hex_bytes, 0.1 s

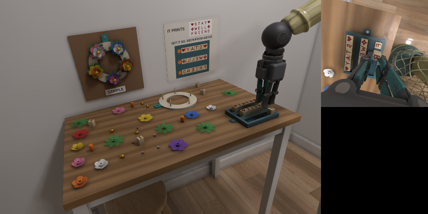R 369 367 697, 0 100 0, 32 1 -95, 19. Base. Camera 1235, -4 46 89, 100 9 0

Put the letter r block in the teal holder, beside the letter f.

8018078208008067D0E69800800800
